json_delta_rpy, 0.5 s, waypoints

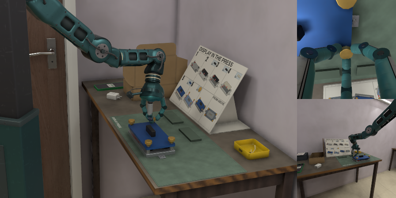R 428 -334 60, 14 1 -99, 99 9 14, 20, tips 0 -19 152, 15 9 152, -16 9 152. Base. Camera -1162 -755 731, 91 25 -34, 27 -96 2

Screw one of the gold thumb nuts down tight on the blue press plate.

{"arm": {"position": {"x": -0.3, "y": -1.0, "z": 0.9}, "rotation": {"roll": 0.4, "pitch": -0.4, "yaw": -70.0}, "grip": 0.04, "thumb": {"thumb_x": 0.0, "thumb_y": 15.4, "thumb_z": -7.9}, "index": {"index_x": -18.0, "index_y": -10.4, "index_z": -10.4}, "middle": {"middle_x": 20.0, "middle_y": -12.0, "middle_z": -12.0}}}
